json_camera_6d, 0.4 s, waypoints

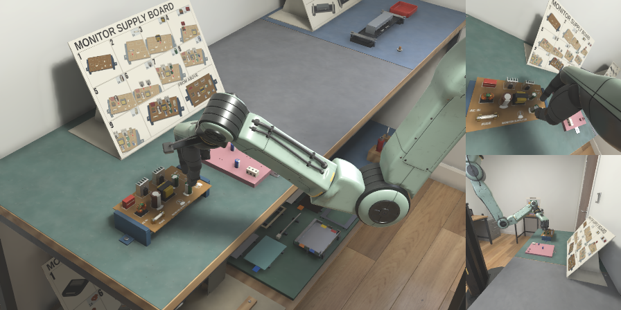R -93 38 1258, -7 77 64, -34 -62 71, 9, tips 20 37 149, 21 76 150, 8 53 86, -13 48 79. Camera 876, 6 -80 -59
{"arm": {"position": [-0.093, 0.038, 1.258], "rotation": [-0.936, 0.170, -0.308, -0.345, -0.616, 0.708], "gripper": 0.009, "thumb": [0.020, 0.037, 0.149], "index": [0.021, 0.076, 0.150], "middle": [0.008, 0.053, 0.086], "ring": [-0.013, 0.048, 0.079]}}

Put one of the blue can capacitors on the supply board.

{"arm": {"position": [-0.081, 0.014, 1.270], "rotation": [-0.853, 0.275, -0.444, -0.516, -0.575, 0.635], "gripper": 0.008, "thumb": [0.019, 0.037, 0.149], "index": [0.021, 0.076, 0.150], "middle": [0.008, 0.052, 0.089], "ring": [-0.013, 0.048, 0.080]}}
